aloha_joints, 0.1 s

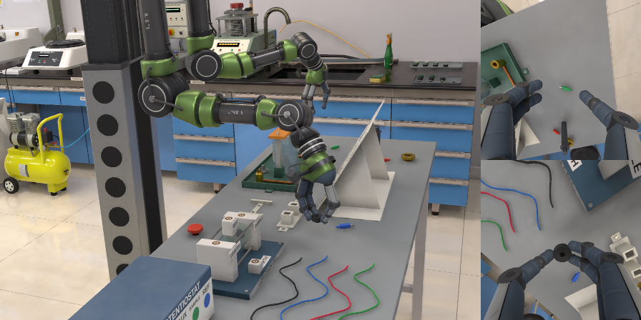R joints 15 -5 95 -20 -54 -149, 472 -355 86, 1 0 -100, -77 64 -1, 20, tips 0 -18 145, 12 19 147, -12 18 147. L joints 26 -6 107 -20 -66 -149, 428 430 150, 0 0 -100, 57 82 0, 56, tips 0 37 145, 12 -36 147, -12 -37 146. Torso joints 735. Base. Camera 541 -1614 651, -18 93 -32, 98 17 -5
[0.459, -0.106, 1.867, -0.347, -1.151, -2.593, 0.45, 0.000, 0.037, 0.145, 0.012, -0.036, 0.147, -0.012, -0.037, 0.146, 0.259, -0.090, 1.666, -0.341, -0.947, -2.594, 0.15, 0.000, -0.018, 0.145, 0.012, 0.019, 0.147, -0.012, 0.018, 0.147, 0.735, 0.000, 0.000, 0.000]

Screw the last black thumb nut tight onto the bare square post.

[0.459, -0.106, 1.867, -0.347, -1.150, -2.593, 0.45, 0.000, 0.037, 0.146, 0.012, -0.036, 0.147, -0.012, -0.037, 0.146, 0.105, -0.187, 1.807, -0.358, -1.004, -2.565, 0.04, 0.000, -0.013, 0.143, 0.012, 0.016, 0.146, -0.012, 0.014, 0.146, 0.735, 0.000, 0.000, 0.000]
